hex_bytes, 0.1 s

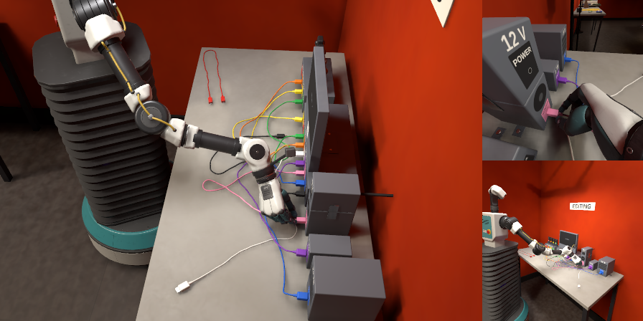R 150 1050 751, 60 80 -4, -17 8 -98, 0, tips 14 36 124, 16 59 126, 6 44 67, -10 42 60, -21 40 55. Base. Camera 1089, 0 73 68, 100 0 0

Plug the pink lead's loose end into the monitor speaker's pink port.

7FC8057F3800800800DC880B7F480480B8138088007FE80D80180D80C800800800800800800
